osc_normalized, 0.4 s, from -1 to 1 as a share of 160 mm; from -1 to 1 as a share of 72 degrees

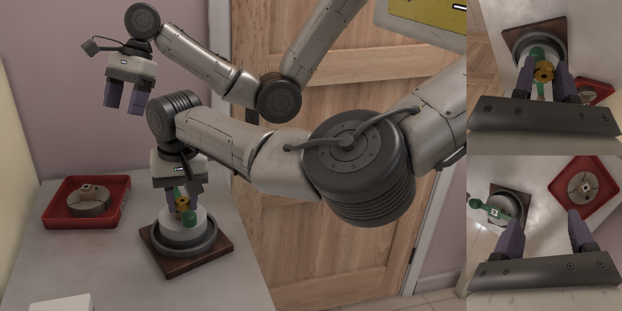R 564 -288 283, 37 29 -88, 61 -79 -1, 62. L 494 -72 171, 0 0 -100, 99 -16 0, 28. Base. Camera 592 510 611, -28 -82 -51, -95 32 0

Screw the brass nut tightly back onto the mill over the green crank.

[0.000, 0.000, 0.000, 0.000, 0.000, 0.000, -0.33, -0.055, -0.350, -0.102, 0.002, 0.003, 0.084, 0.52, 0.000, 0.000, 0.000]
